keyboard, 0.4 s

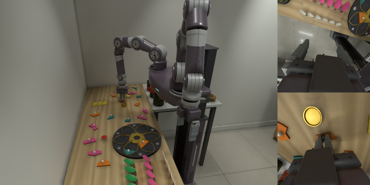R -141 752 1352, 0 100 -1, -100 0 1, 12. L 202 476 593, 0 100 0, -25 0 97, 94. Base. Camera 1574, 0 45 89, 100 0 0

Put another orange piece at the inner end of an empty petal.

R> d2 r32 s14 q4 x4
